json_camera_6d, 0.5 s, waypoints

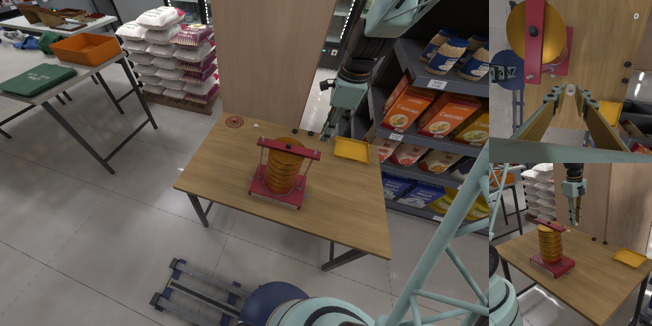R 331 -120 746, 1 60 80, 34 -76 56, 27. Base. Camera 854, 0 -62 -79
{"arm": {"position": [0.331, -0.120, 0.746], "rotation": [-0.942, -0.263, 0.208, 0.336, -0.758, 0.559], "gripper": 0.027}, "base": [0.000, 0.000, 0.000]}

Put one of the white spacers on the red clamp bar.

{"arm": {"position": [0.281, -0.082, 0.664], "rotation": [-0.942, -0.264, 0.207, 0.336, -0.743, 0.578], "gripper": 0.024}, "base": [0.000, 0.000, 0.000]}
